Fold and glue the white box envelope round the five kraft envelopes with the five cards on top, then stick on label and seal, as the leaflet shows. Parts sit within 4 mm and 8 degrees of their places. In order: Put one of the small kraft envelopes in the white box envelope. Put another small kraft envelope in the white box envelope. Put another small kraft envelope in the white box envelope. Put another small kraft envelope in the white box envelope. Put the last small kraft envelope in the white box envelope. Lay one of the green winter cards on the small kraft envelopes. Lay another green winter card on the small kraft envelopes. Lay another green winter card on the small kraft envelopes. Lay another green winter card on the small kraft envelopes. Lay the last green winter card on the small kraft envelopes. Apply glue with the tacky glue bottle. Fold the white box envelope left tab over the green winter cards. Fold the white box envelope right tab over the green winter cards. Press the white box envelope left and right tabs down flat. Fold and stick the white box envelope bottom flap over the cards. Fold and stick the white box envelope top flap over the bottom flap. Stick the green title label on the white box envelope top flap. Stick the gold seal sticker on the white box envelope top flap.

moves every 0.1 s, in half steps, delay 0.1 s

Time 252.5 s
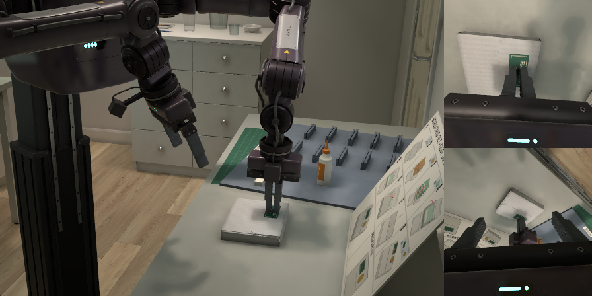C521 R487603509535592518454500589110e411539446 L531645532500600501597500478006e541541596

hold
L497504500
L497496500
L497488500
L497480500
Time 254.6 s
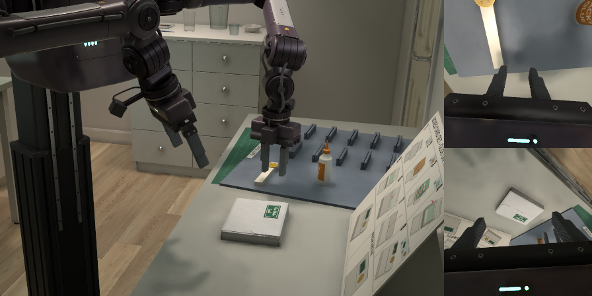C521 R487603509535592518454500589110e410538446 L535640575500600500583500444036e531537641

L508504602503526500504
L505502582500522500500
L503500560500516500500
L502500531
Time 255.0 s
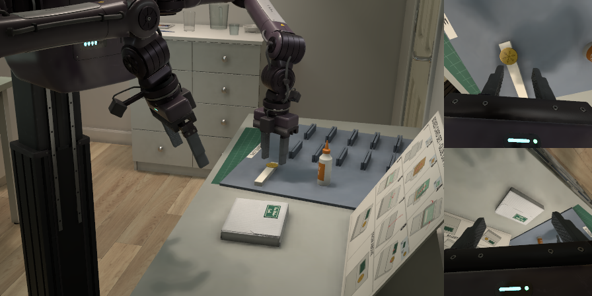C521 R487603509535592518454500589110e410538446 L537641596500600500571500429046e516538659

L500500508501502499500
hold
L497498500
L496500501
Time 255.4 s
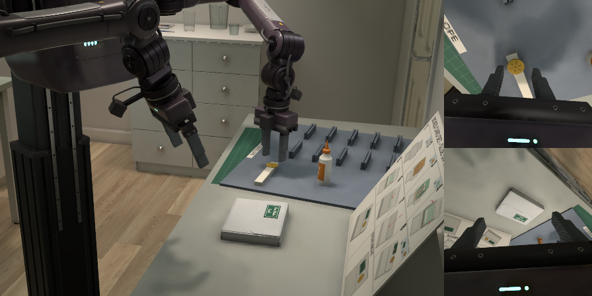C521 R487603509535592518454500589110e410538446 L537641600500600500568500427046e513538661

L494512503
L494524503
L496526501
L496524501
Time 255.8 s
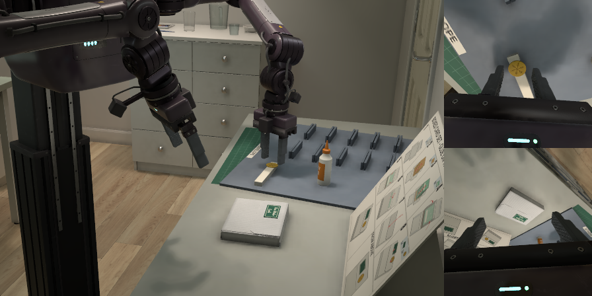C521 R487603509535592518454500589110e410538446 L537644601500600500568500427046e513538661

L496514501
hold
hold
L497498500500500500460
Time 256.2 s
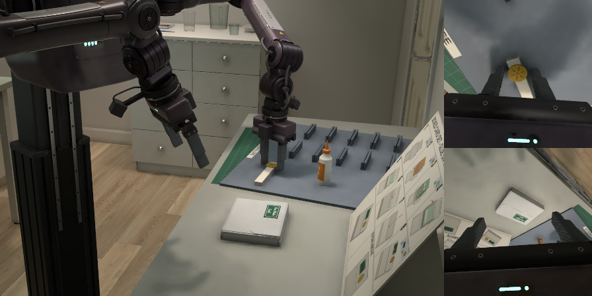C521 R487603509535592518454500589110e410538446 L536647601500600500568500427046e515538660

L499498499500500500460
L500498500500500500460
hold
L497498500500500500467
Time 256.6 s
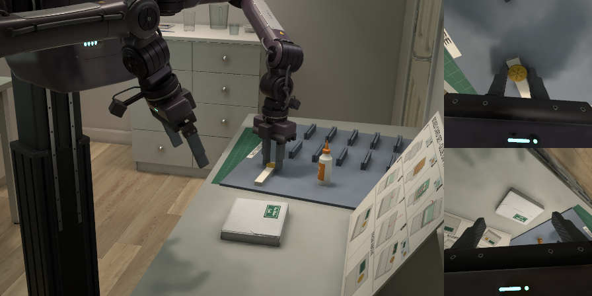C521 R487603509535592518454500589110e410538446 L536647601500600500568500427032e515538660

hold
hold
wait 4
L499498499491500508500
L497496497481500518500
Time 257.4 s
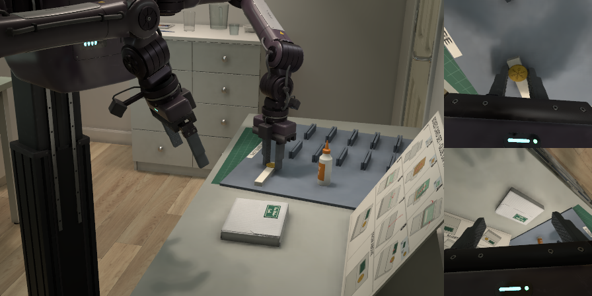C521 R487603509535592518454500589110e410538446 L536647601499600500569501427031e515538660

L496496498477500522500
L497494500479502522500
L497494500482500522500
L497492500481500521500
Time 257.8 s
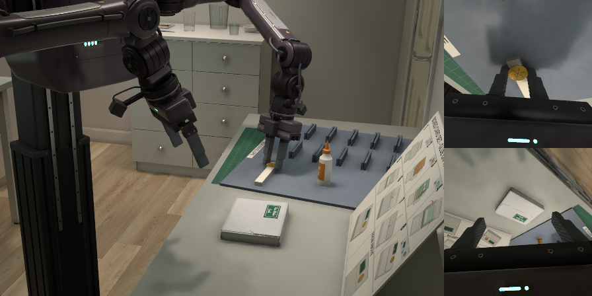C521 R487603509535592518454500589110e410538446 L536647601483597484568500427032e512538662

L497492500487500512500
hold
L497496500500500500500
hold
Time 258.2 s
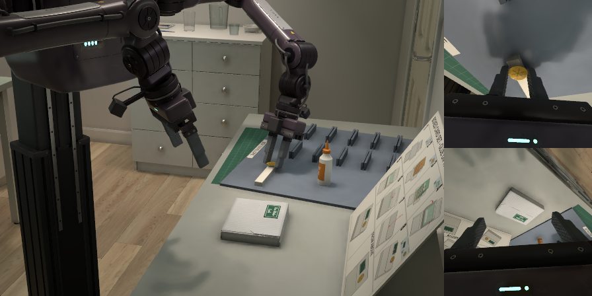C521 R487603509535592518454500589110e410538446 L536646600475594477568500427031e512538662

hold
hold
hold
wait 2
L496498498
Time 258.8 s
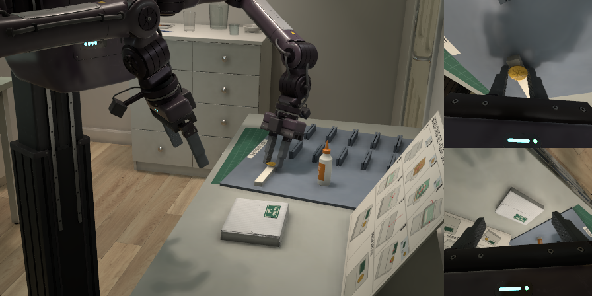C521 R487603509535592518454500589110e410538446 L536646600475594477568500427031e512538662

hold
hold
hold
L499492501507500490500
L501484504516500482500e491506505
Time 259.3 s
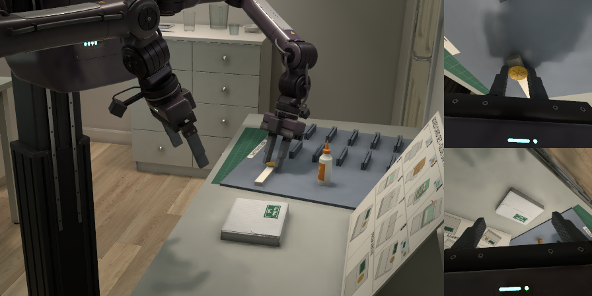C521 R487603509535592518454500589110e410538446 L536646600475594477568500427031e512538662

L503478503522500477500
L502478496523498478500
L497482467518498484500
L491490435512496489500
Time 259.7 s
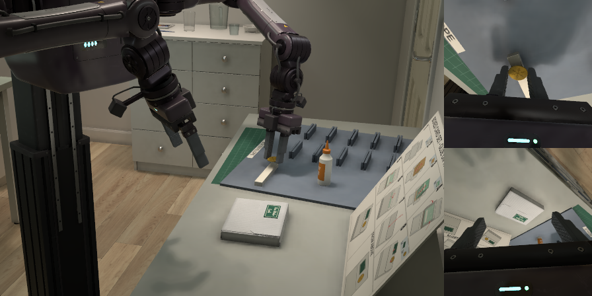C521 R487603509535592518454500589110e410539446 L537643600490599491569500428031e511539663

L488496410506494495500
L484498398501494499500
L481498395500496500500e571496409
L481498395499494499500e563494403
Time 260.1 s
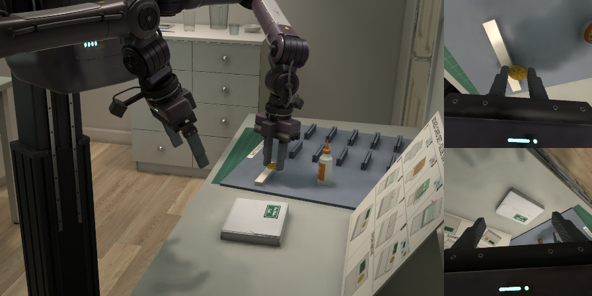C521 R487604509535592518454500589110e410539446 L535642582495600496572501430031e525538649

L483498396497494500500e552498397
L481498395499494501500e545500396
L483498393500494500500
L481498395500494500500
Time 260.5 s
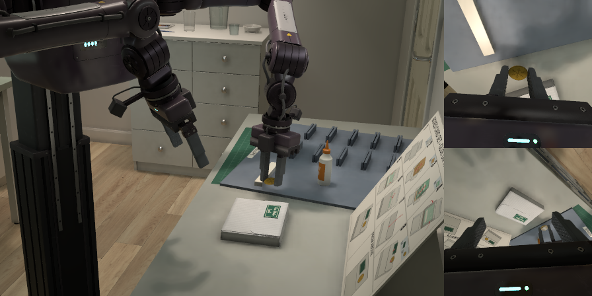C521 R487603509535592518454500589110e411538446 L532642559495600496574501433031e537538628

L481498395500494500500
L483498396499494499500
L482498399499494499500e501504398
L484496403499494499500
